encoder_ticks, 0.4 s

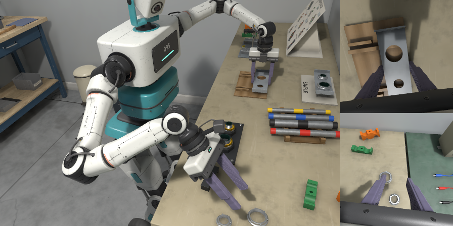R joints 29 63 -11 114 -123 84 28, 539 -400 983, 63 -1 -78, -2 -100 0, 55. L joints 111 67 -123 101 -85 76 129, 440 388 874, 0 0 -100, 99 14 0, 68. Torso joints 341. Base. Camera 637 -857 1584, -42 70 -58, 89 45 -10
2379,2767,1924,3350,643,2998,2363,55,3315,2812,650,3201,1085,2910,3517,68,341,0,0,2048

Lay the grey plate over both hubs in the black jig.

2377,2768,1925,3350,643,2997,2363,55,3353,2816,677,3208,1107,2969,3508,58,341,0,0,2048
